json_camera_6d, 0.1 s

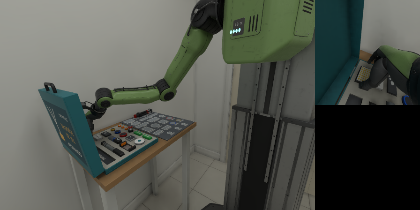R -337 146 666, -14 99 7, -74 -15 65, 45, tips 15 6 125, 15 87 126, 6 44 74, -10 40 66. Base. Camera 1159, -6 -96 -27
{"arm": {"position": [-0.337, 0.146, 0.666], "rotation": [-0.656, -0.041, -0.754, -0.742, -0.149, 0.653], "gripper": 0.045, "thumb": [0.015, 0.006, 0.125], "index": [0.015, 0.087, 0.126], "middle": [0.006, 0.044, 0.074], "ring": [-0.010, 0.040, 0.066]}, "base": [0.000, 0.000, 0.000]}

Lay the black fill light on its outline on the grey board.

{"arm": {"position": [-0.336, 0.151, 0.669], "rotation": [-0.658, -0.040, -0.752, -0.742, -0.140, 0.656], "gripper": 0.045, "thumb": [0.015, 0.006, 0.124], "index": [0.015, 0.087, 0.126], "middle": [0.006, 0.044, 0.074], "ring": [-0.010, 0.040, 0.065]}, "base": [0.000, 0.000, 0.000]}
